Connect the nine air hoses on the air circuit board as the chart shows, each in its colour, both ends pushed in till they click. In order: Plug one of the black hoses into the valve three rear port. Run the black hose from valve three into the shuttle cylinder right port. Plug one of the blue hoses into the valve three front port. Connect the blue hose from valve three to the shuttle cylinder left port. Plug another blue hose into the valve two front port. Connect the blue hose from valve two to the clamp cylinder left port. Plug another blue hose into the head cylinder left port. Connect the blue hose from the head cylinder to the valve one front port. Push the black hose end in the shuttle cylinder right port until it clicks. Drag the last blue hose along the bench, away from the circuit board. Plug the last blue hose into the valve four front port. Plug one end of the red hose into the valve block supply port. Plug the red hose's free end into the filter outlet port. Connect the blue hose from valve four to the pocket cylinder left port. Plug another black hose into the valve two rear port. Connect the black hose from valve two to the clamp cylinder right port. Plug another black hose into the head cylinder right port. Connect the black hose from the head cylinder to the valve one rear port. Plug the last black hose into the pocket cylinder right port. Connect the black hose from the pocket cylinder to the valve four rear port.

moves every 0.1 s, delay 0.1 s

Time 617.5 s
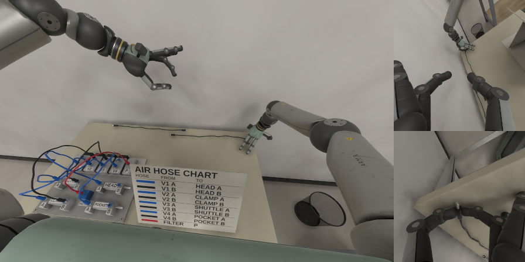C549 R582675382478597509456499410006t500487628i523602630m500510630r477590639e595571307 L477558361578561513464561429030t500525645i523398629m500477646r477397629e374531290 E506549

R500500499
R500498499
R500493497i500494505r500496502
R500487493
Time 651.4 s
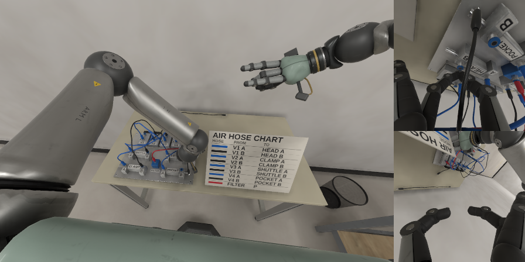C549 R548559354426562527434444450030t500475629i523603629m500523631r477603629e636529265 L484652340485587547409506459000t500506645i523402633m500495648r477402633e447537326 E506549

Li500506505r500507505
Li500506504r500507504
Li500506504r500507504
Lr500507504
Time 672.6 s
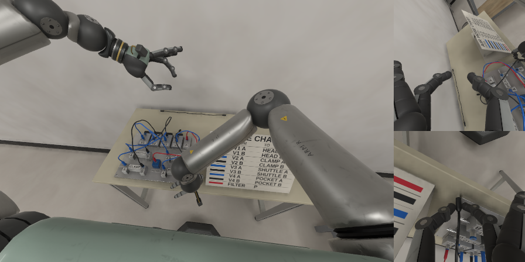C549 R494666310501595532411515458010t500484645i523602630m500511647r477602629e546554315 L476559361578561514464561429030t500525645i523397629m500477647r477397629e374527287 E506549

Rt500514493i500495504m500477487r500495504
Rt500516493i500493506m500476487r500494505
Rt500517493i500494505r500494505
R501496499t500516493i500496503r500494505
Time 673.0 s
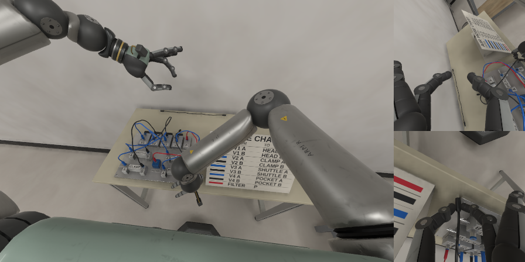C549 R494666310501595532411515458006t500485644i523595636m500509646r477599632e546554315 L476559361578561514464561429030t500525645i523397629m500477647r477397629e374527287 E506549

R501491499501499502500i500496503r500494505
R500483499502499504500r500493505
R500475500503498506500r500493504
R499470501503498507500i500498501r500493504
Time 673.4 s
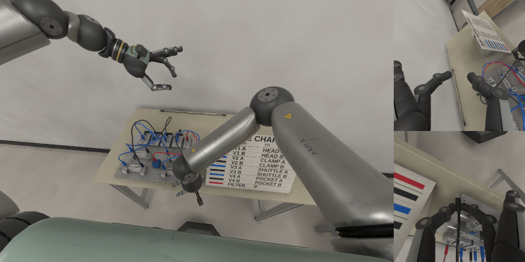C549 R494662310498594533411513457006t500485644i523590639m500509646r477592638e548551316 L476559361578561514464561429030t500525645i523397629m500477647r477397629e374527287 E506549

R499469502503498507500r500494504
R497468503503497506500r500493504
R494469503503496506500i500498501e515478498
R493471504503496506500i500496502r500498501
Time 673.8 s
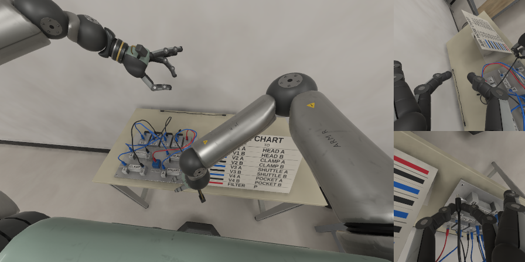C549 R493650311489592536411507455006t500485644i523588640m500509646r477586642e555543316 L476559361578561514464561429030t500525645i523397629m500477647r477397629e374527287 E506549

R493471504503496505500r500498500
R494473504502496504500i500496502r500498500
R496479503502497504500i500496502r500498501
R498487501i500496502r500498501
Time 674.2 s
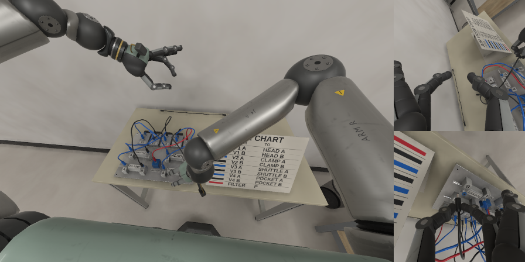C549 R490636313478589539414502449006t500485644i523584642m500509646r477580644e561534315 L476558361578561514464561429030t500525645i523397629m500477647r477397629e374527287 E506549

hold
Ri500497501
hold
hold
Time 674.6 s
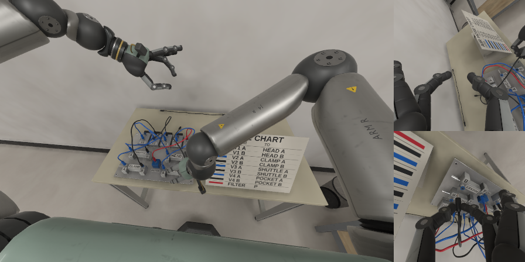C549 R489632314476589540415500448006t500485644i523580644m500509646r477578645e563532315 L476558361578561514464561429030t500525645i523397629m500477647r477397629e374527287 E506549

Ri500498501
R501500500
R500503505500499501500
R499507511500498501500
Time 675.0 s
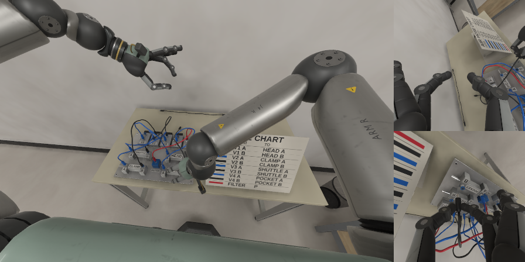C549 R489633315476588540415500448006t500485644i523578645m500509646r477578645e563533315 L476558361578561514464561429030t500525645i523397629m500477647r477397629e374527287 E506549

R500511518500496500500
R499513522500496500500e513512501
R498514524500496500500e510512501
R497512525e508512501
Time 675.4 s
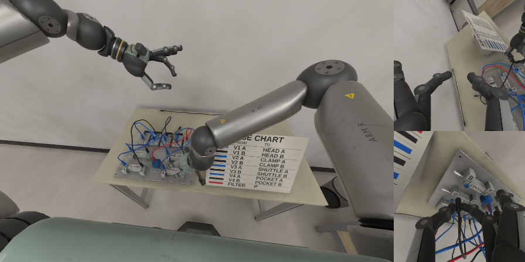C549 R488638323474589538417500444006t500485644i523577645m500509646r477578645e568537315 L476558361578561514464561429030t500525645i523397629m500477647r477397629e374527287 E506549

R496510526500499501500e505511501
R496508525e501508501
R495506524
R495505522
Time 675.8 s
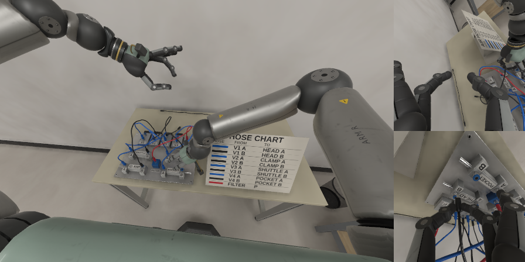C549 R486643335473589538418500442006t500485644i523577645m500509646r477578645e570541316 L476558361578561514464561429030t500525645i523397629m500477647r477397629e374527287 E506549

R495504518
R495503514
R496501509
R498500506
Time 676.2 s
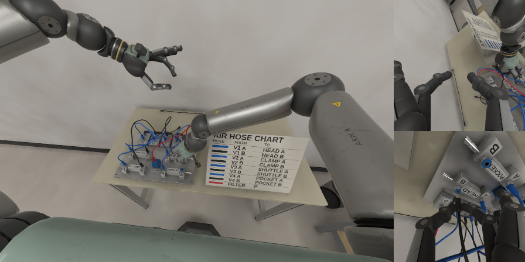C549 R483645343473589538418500442006t500486644i523577645m500509646r477578645e568544316 L476558361578561514464561429030t500525645i523397629m500477647r477397629e374527287 E506549

hold
hold
hold
hold
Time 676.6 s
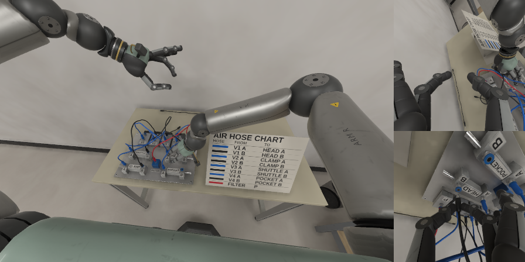C549 R482645344473588538418500442006t500486644i523577645m500509646r477578645e568544316 L476558361578561514464561429030t500525645i523397629m500477647r477397629e374527287 E506549

hold
hold
hold
hold
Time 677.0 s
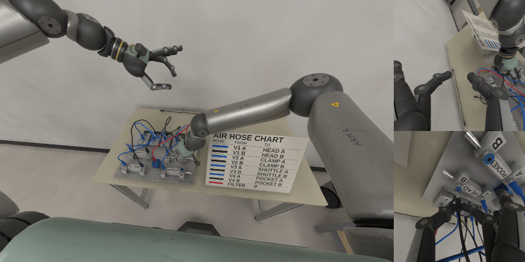C549 R482645344473588538418500442006t500486644i523577645m500509646r477578645e568544316 L476558361578561514464561429030t500525645i523397629m500477647r477397629e374527287 E506549

hold
R500502499
R500504498
R500505498
R500505499
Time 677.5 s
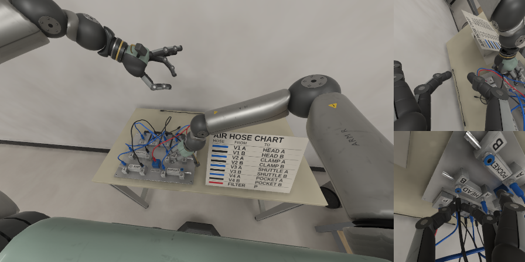C549 R482646344473588538418500442006t500486644i523577645m500509646r477578645e568545316 L476558361578561514464561429030t500525645i523397629m500477647r477397629e374527287 E506549

R500503499
hold
hold
hold
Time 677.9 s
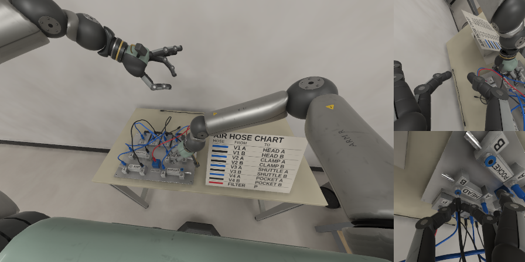C549 R482648344473588538418500442006t500486644i523577645m500509646r477578645e567546316 L476558361578561514464561429030t500525645i523397629m500477647r477397629e374527287 E506549

R501500498
R501501497
R501503497
R501504498
R501504499
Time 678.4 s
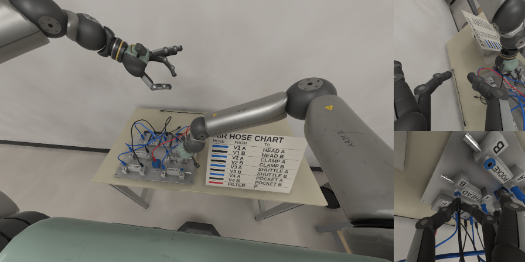C549 R482649343473588538418500442006t500486644i523577645m500509646r477578645e567547316 L476558361578561514464561429030t500525645i523397629m500477647r477397629e374527287 E506549

R501502499
hold
hold
Rt500522489i500501499m500467479
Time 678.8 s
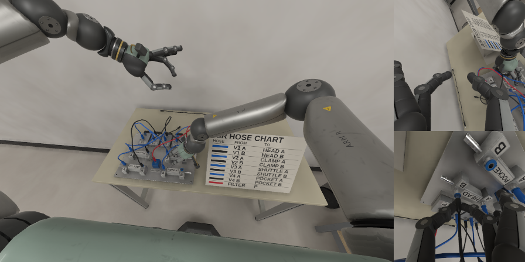C549 R482650343473588538418500442006t500486644i523577645m500509646r477578645e567548316 L476558361578561514464561429030t500525645i523397629m500477647r477397629e374527287 E506549

R502500500t500524487m500464476
R502502500
R502503500
R502505500
R502508500i500499501
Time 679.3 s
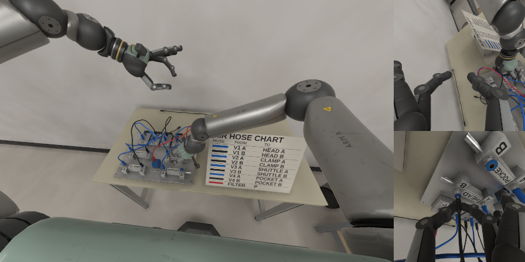C549 R482650344473588538418500442005t500487644i523578645m500509646r477578645e567548316 L476558361578561514464561429030t500525645i523397629m500477647r477397629e374527287 E506549

R502509499
R502511499e496505501
R502510500
hold
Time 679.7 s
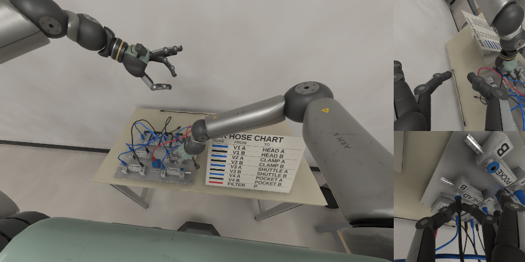C549 R482652344472588538418500442005t500487643i523578645m500509645r477578645e567549317 L476558361578561514464561429030t500525645i523397629m500477647r477397629e374527288 E506549

R501504500
R501502500
R501500500
R501498500
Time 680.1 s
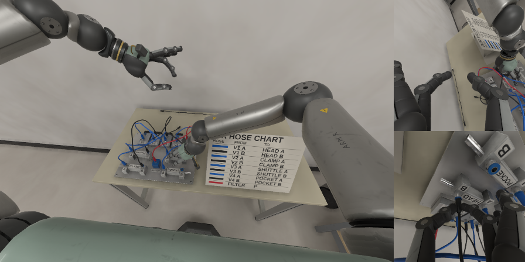C549 R482652344473588538418500442005t500487643i523577645m500509646r477578645e567549317 L476559361578561514464561429030t500525645i523397629m500477647r477397629e374527288 E506549

hold
hold
Rt500517492m500471483
Rt500506498m500489496
Rt500499500m500500501
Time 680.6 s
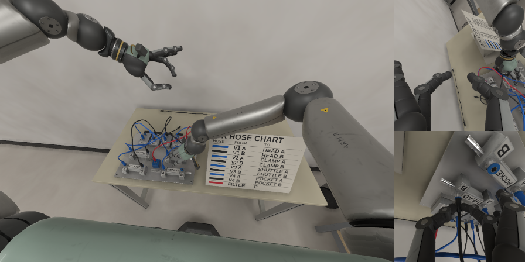C549 R482652343473589538418499442005t500487643i523577645m500509646r477578645e567549316 L476558361578561514464561429030t500525645i523397629m500477647r477397629e374527287 E506549

Rm500501500
Rt500500499
Rt500500499m500500499
Rt500497500m500502499
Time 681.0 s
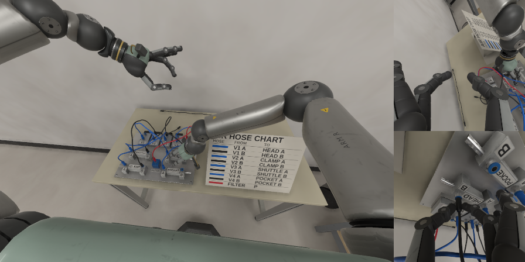C549 R482652344473588538418500442010t500485644i523577645m500512647r477578645e567549316 L476558361578561514464561429030t500525645i523397629m500477647r477397629e374527287 E506549

Rt500493500i500508496m500507499r500508496
Rt500491501i500514492m500509500r500515491
Rt500494501i500514492r500517490
Rt500498501i500513491m500503501r500516490
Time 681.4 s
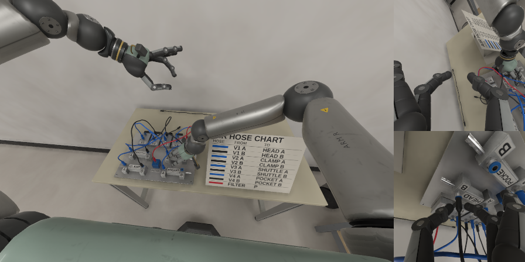C549 R482652344473588538418500442022t500479644i523586641m500518646r477587640e567549316 L476559361578561514464561429030t500525645i523397629m500477647r477397629e374527287 E506549

R503498496i500512492r500511492
R505496492i500509493r500507494
R507494488t500501500i500507495r500504496
R508492483i500503497
